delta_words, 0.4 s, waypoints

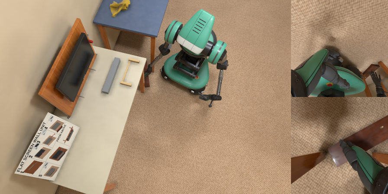R -18 2202 1046, 17 71 -68, -53 65 54, 30, tips 55 104 74, 26 143 97, 4 155 100, -17 145 97, -40 123 85. L 552 2022 794, -79 27 56, -29 -96 6, 96, tips 15 12 123, 21 -106 124, 4 -106 125, -13 -106 122, -28 -104 102. Base. Camera 2302, -2 93 36, 100 2 0

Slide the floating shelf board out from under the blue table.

R right 2 up 1 near 2 tipaway 0 close 1i500500500m500498502r500500500l500500500 Lt500500500i500500500m500500500r500501500l500500500 B500500500
